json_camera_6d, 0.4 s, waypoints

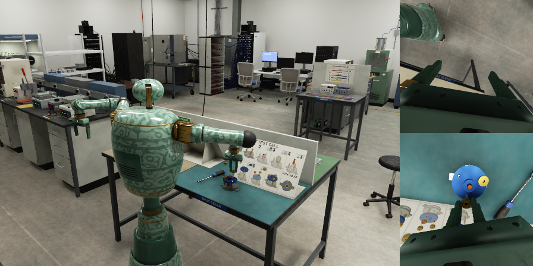R 212 234 1919, 1 95 31, -96 -8 27, 23. L -787 16 2041, 1 95 31, -86 -16 49, 110. Base. Camera 1839, -1 -95 -31
{"right": {"position": [0.212, 0.234, 1.919], "rotation": [-0.279, 0.301, -0.912, -0.960, -0.082, 0.267], "gripper": 0.023}, "left": {"position": [-0.787, 0.016, 2.041], "rotation": [-0.516, 0.271, -0.812, -0.857, -0.157, 0.492], "gripper": 0.110}, "base": [0.000, 0.000, 0.000]}

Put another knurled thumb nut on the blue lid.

{"right": {"position": [0.212, 0.253, 1.925], "rotation": [-0.279, 0.301, -0.912, -0.960, -0.082, 0.267], "gripper": 0.013}, "left": {"position": [-0.787, 0.016, 2.040], "rotation": [-0.516, 0.272, -0.812, -0.857, -0.158, 0.491], "gripper": 0.110}, "base": [0.000, 0.000, 0.000]}
